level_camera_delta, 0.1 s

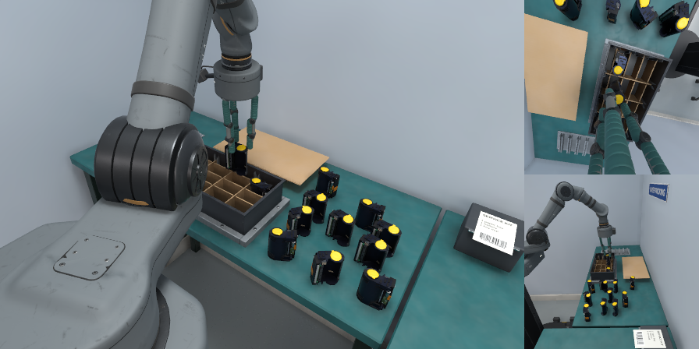R -40 443 752, 2 100 7, 37 6 -93, 37. Base. Camera 613, 2 58 81, 100 -4 0

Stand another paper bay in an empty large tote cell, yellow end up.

R501532500499501501492 B500500500
